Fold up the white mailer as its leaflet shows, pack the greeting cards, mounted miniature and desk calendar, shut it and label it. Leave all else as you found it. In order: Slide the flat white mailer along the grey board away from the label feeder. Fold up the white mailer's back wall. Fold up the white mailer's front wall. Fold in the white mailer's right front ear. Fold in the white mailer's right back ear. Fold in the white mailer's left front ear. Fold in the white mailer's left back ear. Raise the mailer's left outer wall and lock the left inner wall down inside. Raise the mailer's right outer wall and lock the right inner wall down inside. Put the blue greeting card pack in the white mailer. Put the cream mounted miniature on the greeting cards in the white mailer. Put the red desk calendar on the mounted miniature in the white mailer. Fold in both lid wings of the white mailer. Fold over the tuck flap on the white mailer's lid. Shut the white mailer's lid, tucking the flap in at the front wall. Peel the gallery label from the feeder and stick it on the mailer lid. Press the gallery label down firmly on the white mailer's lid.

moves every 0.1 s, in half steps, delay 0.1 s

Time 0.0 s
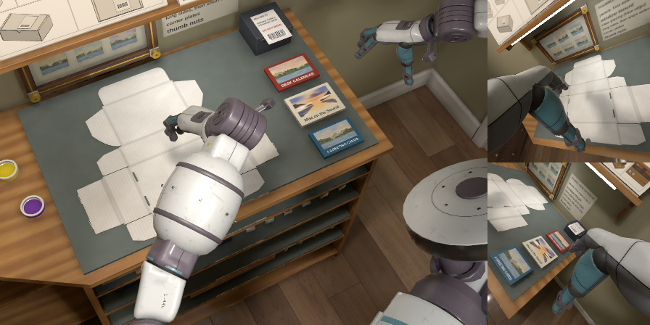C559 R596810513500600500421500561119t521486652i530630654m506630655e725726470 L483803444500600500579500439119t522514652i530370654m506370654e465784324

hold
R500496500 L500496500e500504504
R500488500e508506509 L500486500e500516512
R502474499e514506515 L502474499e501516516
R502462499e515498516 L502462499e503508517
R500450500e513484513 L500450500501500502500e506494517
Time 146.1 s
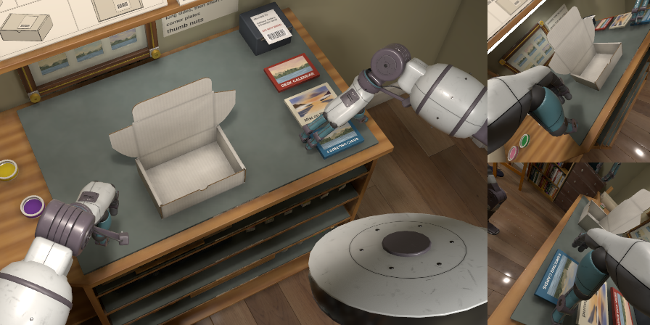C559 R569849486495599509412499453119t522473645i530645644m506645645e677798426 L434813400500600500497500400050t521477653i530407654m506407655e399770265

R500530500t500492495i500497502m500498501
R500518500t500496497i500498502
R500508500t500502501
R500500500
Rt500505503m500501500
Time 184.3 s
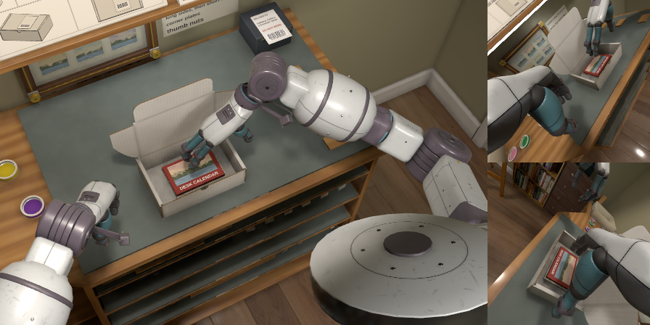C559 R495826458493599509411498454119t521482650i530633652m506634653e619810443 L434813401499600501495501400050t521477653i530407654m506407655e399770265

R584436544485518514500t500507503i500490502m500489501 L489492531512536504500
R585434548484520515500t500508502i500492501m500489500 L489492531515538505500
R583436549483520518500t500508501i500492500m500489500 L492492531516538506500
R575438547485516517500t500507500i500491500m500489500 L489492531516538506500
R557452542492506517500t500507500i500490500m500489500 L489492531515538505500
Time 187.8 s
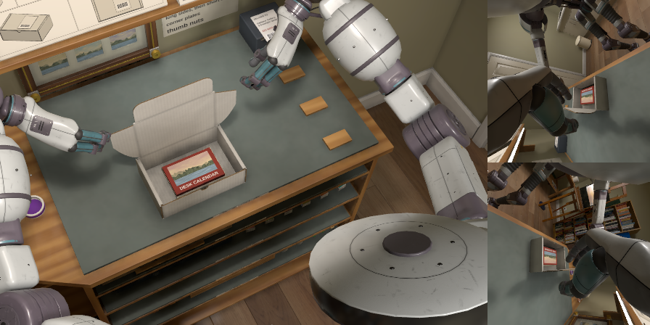C559 R512801498438578500486489402050t521523653i530593654m506593654e615797450 L419801449537579549413512548050t521477653i530407654m506407655e410785337

hold
hold
hold
R481516488 L520516509
R462530477 L541532519
R450542470 L552542526499500503500
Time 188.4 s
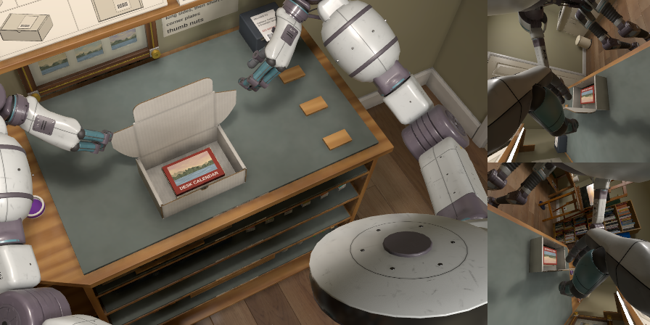C559 R510803496438578500486489402050t521523653i530593654m506593654e615798450 L422803450537579549413512548050t521477653i530407654m506407655e410785338

R453538471502500499500 L549538526
R456532471 L547530522
R457524473 L545526519e508514509
R464516478500506500500 L536518515500494500500
R475512483500514500500e510514494 L528512511500484500500
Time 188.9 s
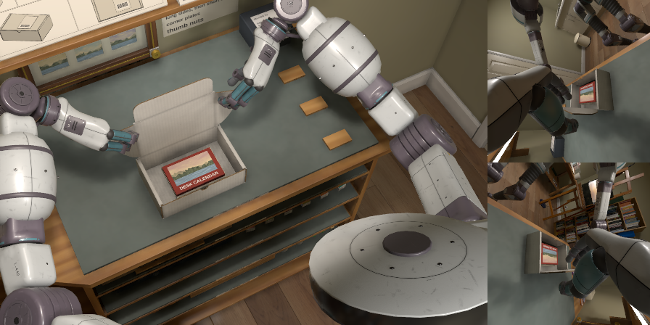C559 R497811489439579501485490402050t521523653i530593654m506593654e609805447 L434812456535580549412510546050t521477653i530407654m506407655e413792340

R486504485500522500500 L521504503500474500500
R491500486500528500500 L518498498500466500500
R494498487500532500500 L516498495500462500500
R494500487499534498500 L514500496500460500500
R494500490499534498500 L514500496500460500500
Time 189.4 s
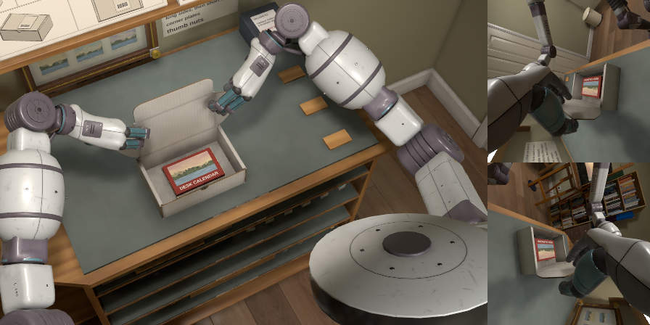C559 R494812486442580516461490409050t521523653i530593654m506593654e616809444 L438812457519580557402510519051t521478653i530407654m506406655e411797329

R494502490499534498500 L516502495499462498500
R497504488499536498500 L515502493497462499500t501499501e485500450
R499506484498538497500 L515504490494462499500
R501504483495538496500 L514504491493462497500m500501500
R498506482492538495500 L516506492492462495500t502498500
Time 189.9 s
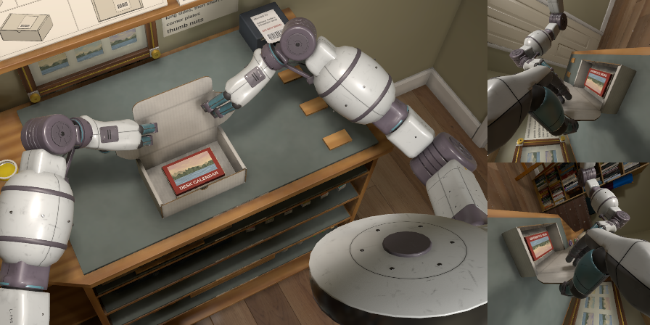C559 R494812483453582531433490426051t520522653i530593654m506594654e624813441 L441812455499582557402510485051t520478654i530407654m506406655e407797317

R495506484491538496500 L516506495491462494500
R493508485490538495500t503501500 L518506498491464494500t502498500
R489508483490538495500t503501501m500500501 L521504499491464494500t502498500
R485506481488536496500t504501501 L524504501490464492500m499500500
R483506477488536496500 L528504503489464490500
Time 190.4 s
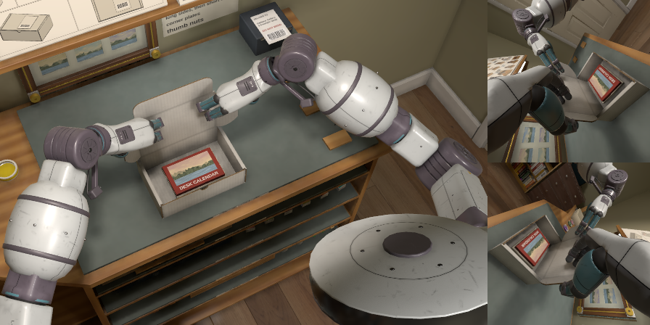C559 R493813479468587537413488452051t521521654i530593654m506592654e626815439 L446814453487587547413512453050t521478654i530407654m506408654e406796313

R479508475488532496500 L531504504490468492500t502498500
R474506474491524496500t502503500 L538506507493476493500
R472504475493516500500 L539506509494484494500t503497499m500498500e505502518
R479502482496508500500 L526504507m500498500
Rt501504499
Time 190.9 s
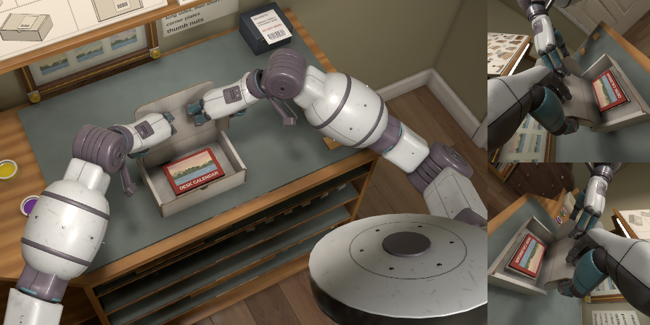C559 R488814473476591535405487470052t522521654i530593654m506593655e622818439 L453815454483591538424513437051t522478653i530407654m505407654e407797315

R499502498t502505499
Rt501505499 Lt501496500
hold
Lm500499501
hold
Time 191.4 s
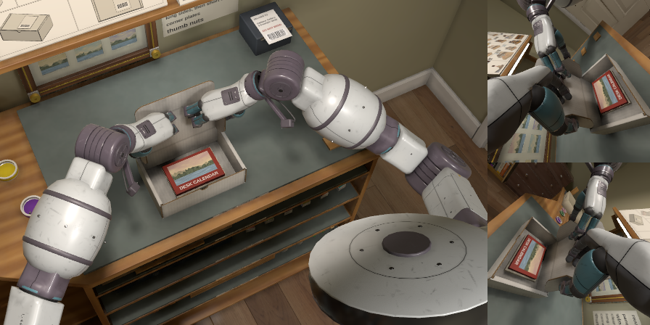C559 R488814473476591535405487471050t522523653i530593654m506593655e621818438 L453815454483591538424513437050t522477653i530407654m506407654e407797316

hold
R511500502506486501500t500502500i500499500m500497500 L491500494505516504500t500499500i500501500m500501500
R526496507514472503500t499500500i500495500m500495500 L479496485510530508500t499500500i500505500m500505500
R540488518515464505500 L464488480514538510500
R544478524512464504500t500504500i500499500m500499500 L456476478513536509500t500489498i500505499m500503499
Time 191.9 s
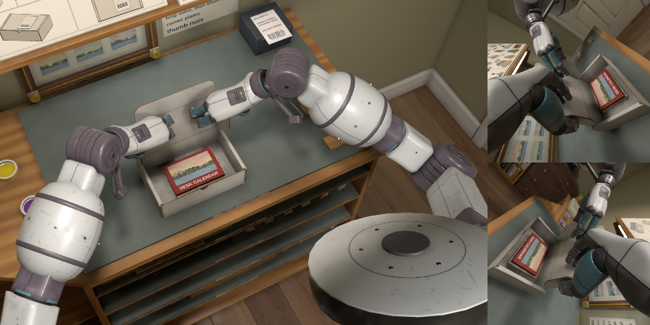C559 R491814474471588537410488458047t521523653i530590654m506589655e624817438 L451814453486588545415512448047t522477653i530410654m506410655e406796314

R553466531509470504500t501514498i500496499m500498499 L447466472509530506500t501477496i500510498m500504498
R557460530506480501500t502525495i500488497m500493497 L442462468505520504500t503468492i500517496m500509497
R554464530496492500500t502524495i500485497m500492498 L447464469496508498500t502479495i500513497
R542472525485502498500t499492502i500504501m500502501 L457470477488498489500t499516504i500491502m500497502
R523484521472510494500 L471484495480492480500
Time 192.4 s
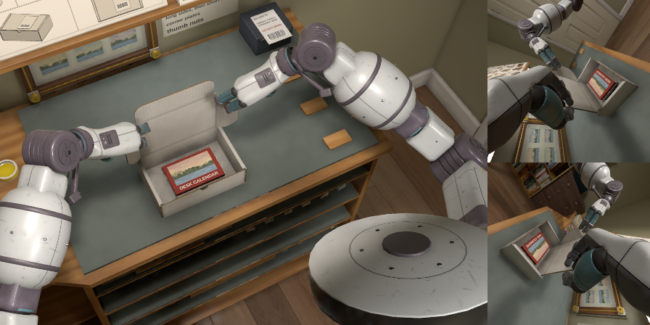C559 R504805480462586534419487442012t523547649i530577652m506582653e634811440 L438805446493586550407513465005t524448647i530427651m506419652e403792307

R506494520464512492500 L478496507476488473500
R497502518461514494500 L484502512472486470500e503492534
R497502518461514494500 L484502512472486470500m500499500
R501500516461514494500 L488500510473486472500
R501500516461514494500 L488500510475486471500
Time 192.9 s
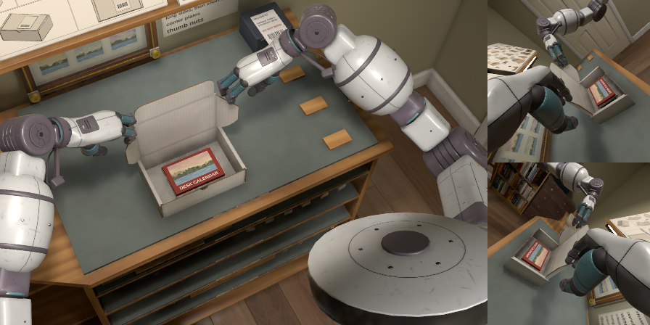C559 R506805484469595505412474459039t521528653i530588654m506588655e628808443 L434805447512595528417526450040t521473653i530412654m506412655e404790314

R499502517462514493500 L485500510475486471500
R498502520462514493500 L485502510473488472500
R499504517462512493500 L486504511473488472500
R499504517461514494500e483492506 L486504511475486471500
R501504516461514494500 L485504510475486471500
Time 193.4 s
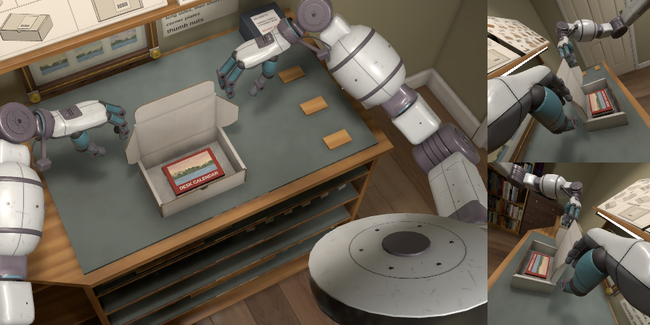C559 R506805487474594479408469477039t521528653i530588654m506588655e623807445 L431805448532594510430531436040t521473653i530412654m506412655e406790321

R502502518464514495500 L485504507473488472500
R501506516464514495500 L486504509473488472500e506498525
R499506517462514493500 L485506510475486471500e505498523
R501506516461512494500 L484506508475486471500
R501504516462512496500 L486506509475486471500
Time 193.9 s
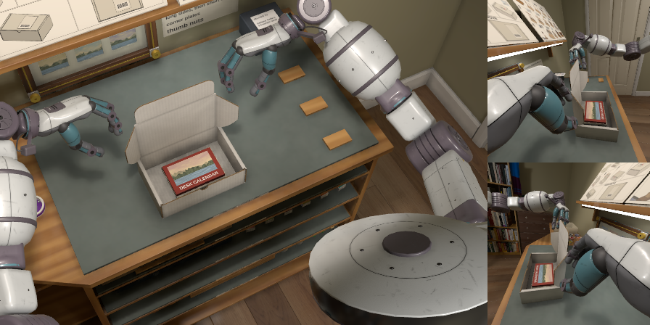C559 R506805491474582448405470501039t521528653i530588654m506588655e618806446 L428806450558582493448530420040t521473653i530412654m506412655e408790328

R501508516462514493500 L486506509473488472500
R501508516462514493500 L486506509473488472500
R502506515462514493500 L486506509475486471500
R501508513461514494500 L487510506475486471500
R501506513461514494500 L486508504475488471500
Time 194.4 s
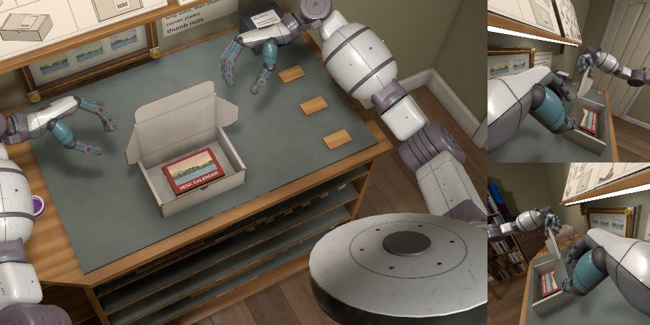C559 R506806493471564429404479520039t521528653i530588654m506588655e615808445 L426806451576564485463522410040t521473653i530412654m506412655e410792332

R501506513462514496500 L487506506473488472500e505504511
R501508513464512495500 L488508507473488472500e504504507
R501510513464514495500 L490508506476486473500e504510500
R498510508470520498500 L494512506482478476500
R496516500480530498500e546538471 L502514503489470483500
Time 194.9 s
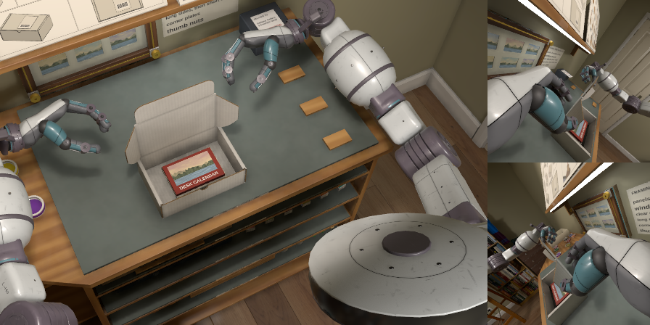C559 R506807496464538415407492536039t521528653i530588654m506588655e613810444 L424807453590539483478508403040t521473653i530412654m506412655e412794335

R493520493489536502500e564550462 L509518499495464489500
R493518488493540504500 L513516499499460491500
R490522488496542505500 L514522500500458493500
R487522487496540505500 L515522505501460494500
R481520486496534505500 L521520508501466494500
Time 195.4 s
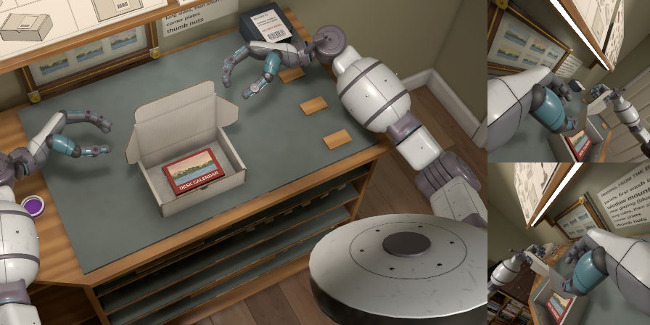C559 R503812495437531428424495564040t521528653i530588654m506588655e627822435 L426812455595530512511505401040t521473653i530412654m506412655e410803316

R475518480497526502500 L530516510501474497500e498512449
R471510473498516501500 L540512510502482499500e499506468
R470506467500508500500 L542508507500490500500
R471504462500504500500 L548506501
R474502459 L547500499
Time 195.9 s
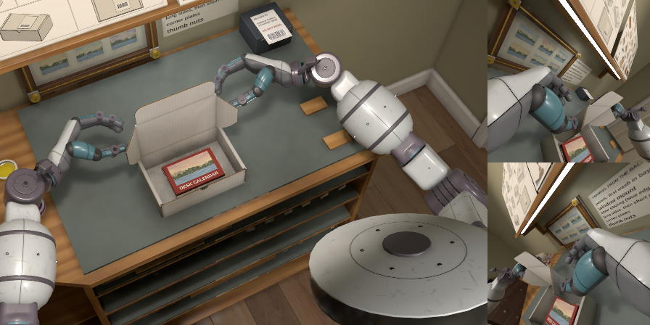C559 R495815489426528439436495576040t521528653i530588654m506588655e634830426 L436815458592528528528505404040t521473653i530412654m506412655e410806304

R471500462 L547500503
R465500468 L547500511
R457500477 L543500523
R455502486t502500500 L535502530t501499500
R467500493 L525502524
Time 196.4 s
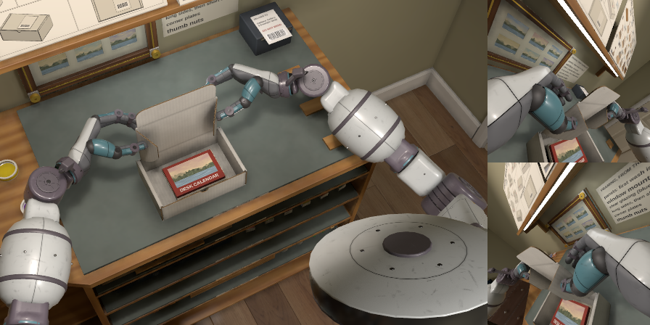C559 R488815482426528439436495576040t520528653i530588654m506588655e632831425 L446814460592529528527505404041t521473653i530412654m506412655e410807305

Rt502500500
R497500499
Lt501499499
hold
R497500499t500501500i500498500m500496500 L501500502t501499500i500503500m500504500
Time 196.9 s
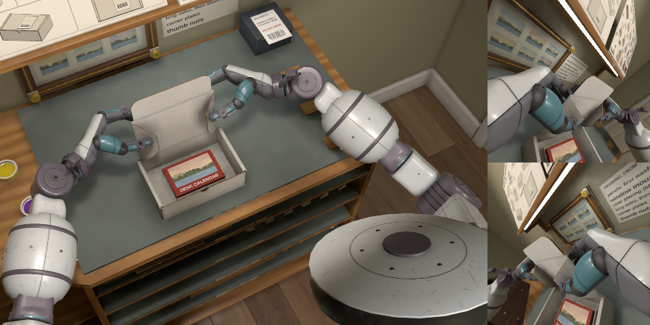C559 R485815481426528439436495577040t522527653i530588654m506588655e629831426 L448815462592529528527505404040t521473653i530412654m506412655e411808308

R494502499i500496500m500495500 L503500505t500501500i500504500m500506499
R492502498m500495500 L507500507i500504500m500505499
R490502499i500496500m500495500 L507502507i500504500m500505500
R490502499i500496500m500495500 L507502507i500504500m500504500e499496506
R489502498i500496500m500495500 L507502507i500504500m500504500e499496506
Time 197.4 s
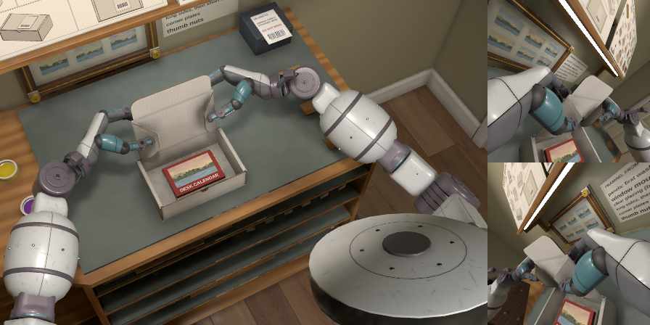C559 R483815481426528439436495576034t521527653i530583654m506580655e628832426 L449815463592529528527505404035t521474653i530418654m506419654e411808309

R492500498i500496500m500495500 L506502506i500504500m500505500e500498504
R494500499i500496500m500495500 Li500504500e501502502
Ri500496500m500495500 L501502502i500504500m500504500
Rt500501500i500501500m500495500 Li500505500m500505500
Rm500495500 Li500505500
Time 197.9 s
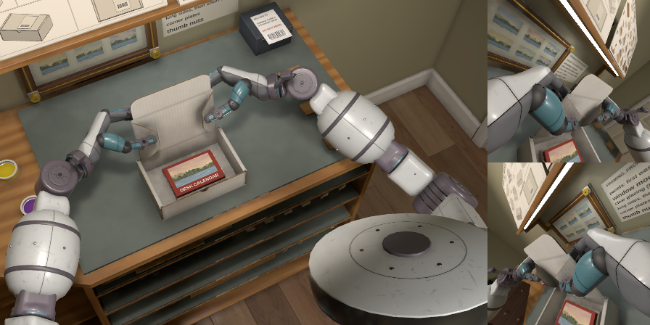C559 R482815481426528439436495577028t521527653i530578654m506574655e627832426 L450815464592529528527505404030t521475653i530423655m506425654e411808310

Rt501508499i500497499m500498499 Li500499500m500505500
Rt502521496i500488497m500496497 Lt500499500m500505500
Rt503532491i500481494m500492495 Li500498500m500505500
Rt503529491i500482494m500490495 Lt501491499i500505499m500501499
Rt502520493i500483494m500491497 Lt502478496i500513496m500504497
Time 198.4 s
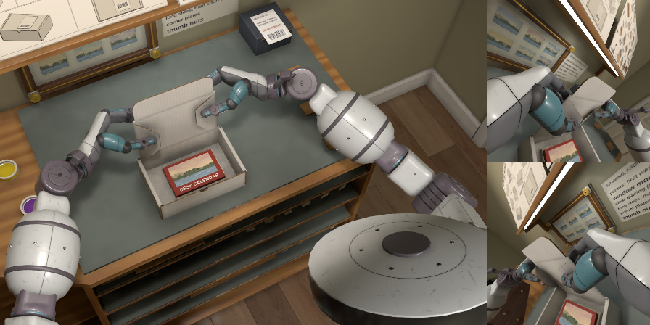C559 R482815481426528439436495577004t522544650i530570652m506567652e627832426 L450815464592529528528505404029t521476653i530423655m506431655e411808310

Ri499484494 Lt503468492i499519493m501507495
Rt501519493i499483493m501492497 Lt502471492i499518493m501510495
Rt501522493i499483494m501491497 Li499518493m501511495
Rt502522492i500482493m501490496 Lm500510497
Lt501482494i500517493m500510496
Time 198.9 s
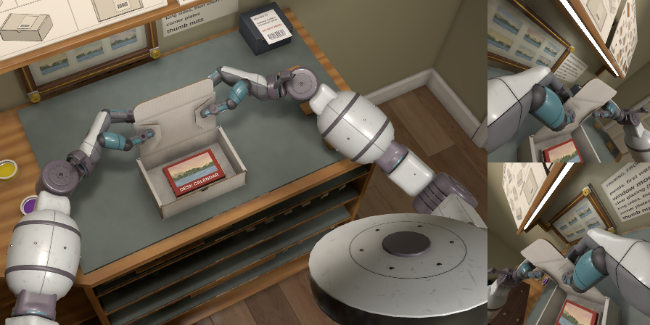C559 R482815481425528440436495577003t522543651i530568653m506565653e627832426 L450815464592528528528505404002t522458650i528434652m506436652e411808310

Rt502524491i498482492m501490495 Lt502480493i501518493m501511496
Lt502478493i501518493m501511496
Li501519493
hold
Rt501513496i502491497m500495498 Lt501488496i503510496m501505497
R503500501t500501500i501500500m499500500 L501502497t501499500i501500500m501500500
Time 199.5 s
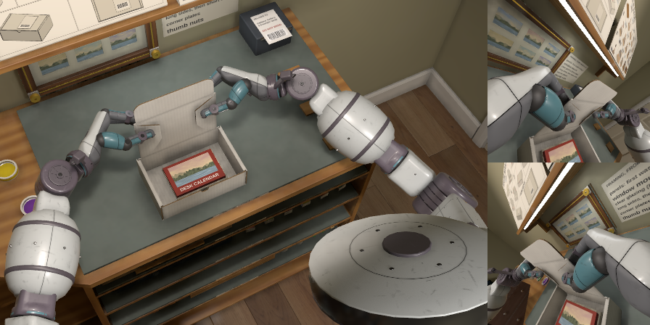C559 R482815481425528440436495577002t522542652i527566653m507564653e627832426 L450815464592528528528505404001t521460652i525437653m505439653e411808310

R504500500t500499500i500501500m500501500 L502502496t500500499i501498500m501499500
R503500498i499501500 L501500494m500499499
R504500500t500500499i500501499m501501499e507496500 L500500496t500500499i501499499m500499499
R506500501i500501500e508496502 L497500495i500499499m500499499
R509500504t500497500i500505500m500505500e508496502 L490500495t500503500i500495500m501495500
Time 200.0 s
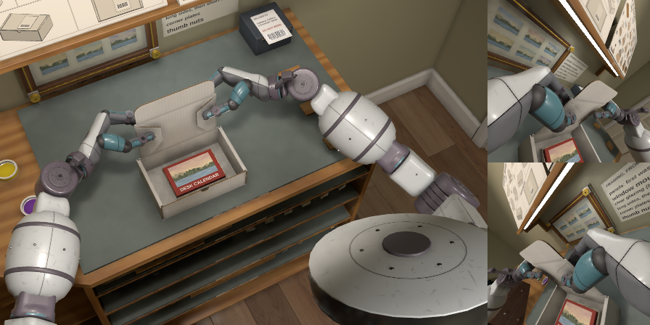C559 R483815480425528440436495577009t522539652i527569653m507567653e628831426 L450815463592529528528505404009t522463652i527433653m506435654e411808309

R511500507t499492500i501513501m499515500 L483498492t500508501i501486501m501486501
R519498512t499487501i501518501m499516500 L476496489t499513501i501480500m501476501
R525498513t499485501i503519501m499518501 L471498485t499516501i502477500m500480500
R530500517t499487501i502508501m499509501 L464500485t499516501i502487501m499488500
R533500522i501501500 L457500485t500508500i502497501
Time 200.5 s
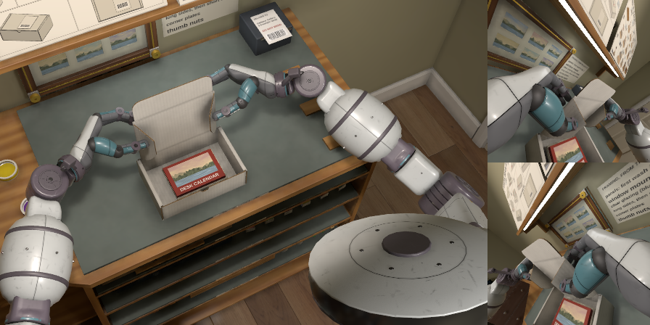C559 R488815483426528440436495577048t521521653i530591654m506588654e631831426 L443815460592529528528505404052t521481653i529407654m506410654e410808306

R534496524502502499500t500501500i500497500 L446504494t500499500e497496499
R532486525503504493500t501506500 L432508505t500494500e501496516
R525472520506510487500t501507500 L431512515502504503500t500494500e505498535
R517456513510516479500t500506500 L443516522505510511500t500496500
R512450504513520473500 L466520521507516519500t500497500
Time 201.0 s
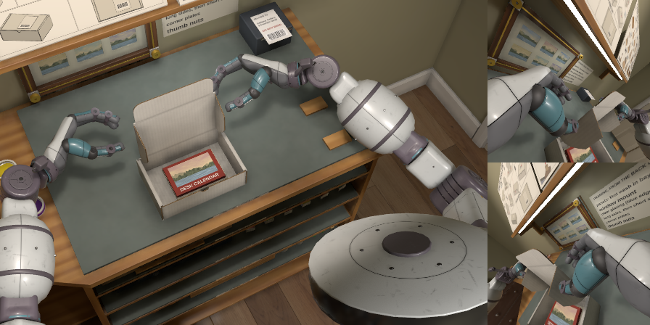C559 R495810488425537446441498581042t522526653i530588654m505589654e639824429 L428817461592531525524507403048t521478653i530409654m506409654e411807312

R511442502515520471500 L487516517511520524500t500497500
R505442497517518470500 L501514513512524530500
R497442495518514469500 L505514511512526530500
R486440492520510468500 L506514510512526530500
R476442489522506467500 L506516510512526530500
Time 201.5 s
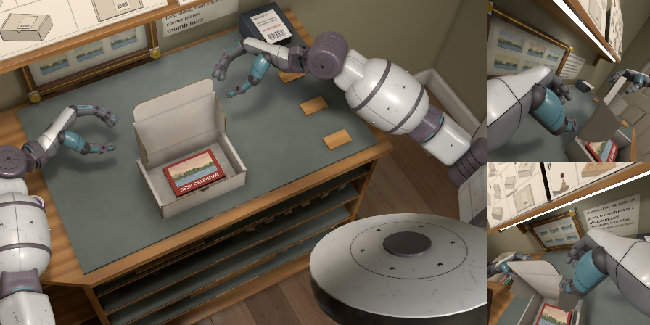C559 R496797488431563464453499588041t521527653i530588654m505589654e642808440 L427822464586550511501520402046t521475653i530409654m506409654e414805326

R468444483525504468500e455436548 L507514512512526530500
R463446479525502468500 L507514512512526530500
R452454473524500466500 L508514509512526530500
R437460464522500467500 L508514509512526530500
R421468458522502467500 L508516509512526530500e503472538
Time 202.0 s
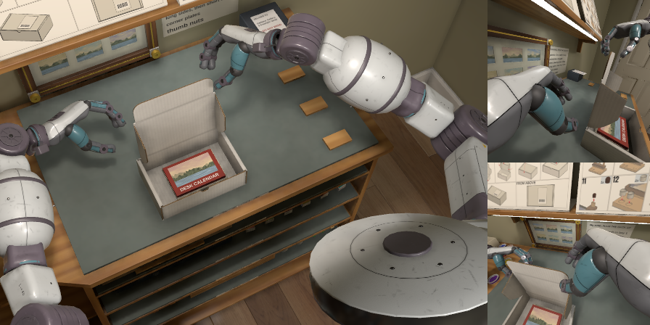C559 R486785483452585480453494588040t521527653i530588654m505589654e626793451 L429827466571570499472528408045t521475653i530409654m506409654e416800338

R413472453524504466500 L506516510512526530500
R407478450522502467500 L508516509510526531500
R403486448520502468500e369440514 L510516508512526530500
R423496457516502476500e397452506 L511514510512526530500
R459498476 L510516508512524530500
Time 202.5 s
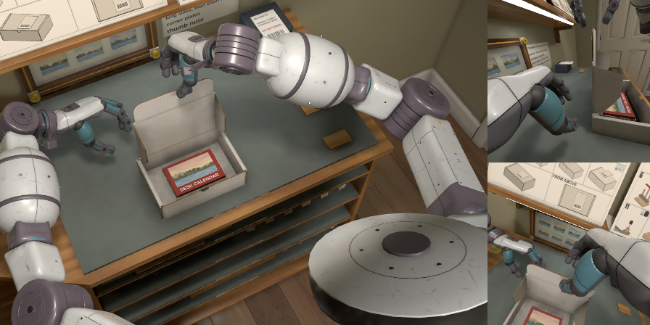C559 R464781472476597497453491588040t521527653i530588654m505589654e595779456 L430832468550587494445526421045t521475653i530409654m506409654e418795346

L510516508512524530500
L514516508512526530500
L521516510511526529500
L525518510508522523500
L542528514502518515500
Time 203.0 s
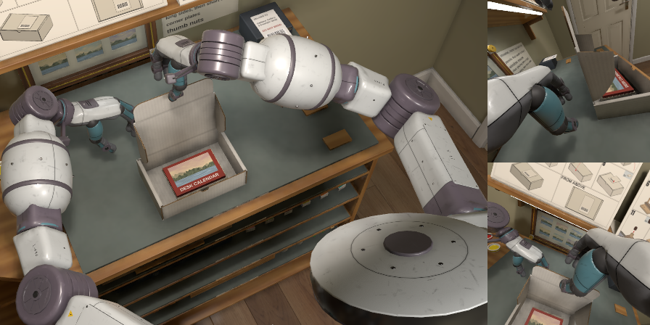C559 R463781471477597498454491588040t521527653i530588654m505589654e594778456 L432836470527596495425518436045t521475653i530409654m506409654e419792350

L564536519493512504500
L589540524487508494500e538514549
L600542527483504487500e546516554
L582534524486502490500
L542518511492500495500
